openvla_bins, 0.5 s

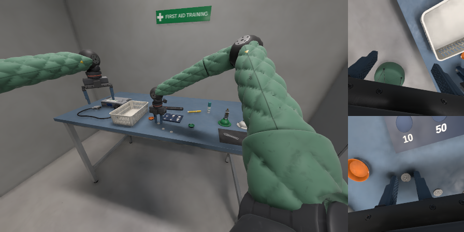R -112 41 845, 0 89 46, 94 16 -29, 32. L -414 -93 664, 0 89 46, 81 -26 52, 110. Camera 441, 0 -89 -46

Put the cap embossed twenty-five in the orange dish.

128 129 129 127 128 128 38 128 128 128 128 128 128 255
